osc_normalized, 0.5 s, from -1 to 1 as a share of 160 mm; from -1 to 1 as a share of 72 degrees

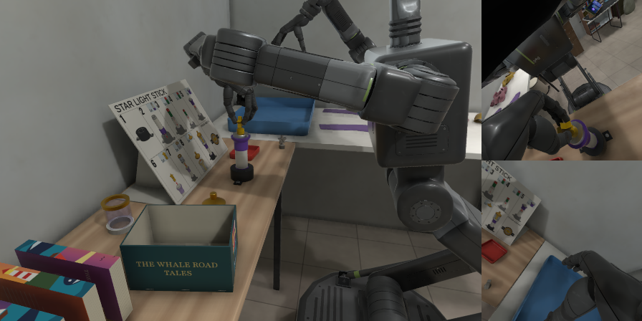R 375 -403 334, 0 0 -100, 100 0 0, 96, tips 15 -12 123, 21 106 124, 4 106 125, -13 107 122, -28 104 102. L 448 11 185, -4 2 -100, 100 8 -4, 13, tips 15 -31 124, 24 -58 126, 7 -59 125, -10 -42 56, -22 -42 51. Base. Camera 198 812 415, 28 -88 -39, -96 -29 -3

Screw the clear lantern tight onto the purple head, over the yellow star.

[0.000, 0.000, 0.000, 0.000, 0.000, 0.000, -1.00, 0.000, 0.000, 0.000, 0.000, 0.000, 0.000, 0.000, 0.000, 0.000, 0.000, 0.000, 0.000, 0.000, 0.000, 0.000, -0.013, 0.044, 0.293, 0.003, -0.003, 0.047, -0.33, -0.001, 0.156, -0.002, 0.000, -0.181, -0.006, -0.006, -0.170, 0.003, 0.001, 0.006, 0.039, 0.000, 0.010, 0.035, 0.000, 0.000, 0.000]
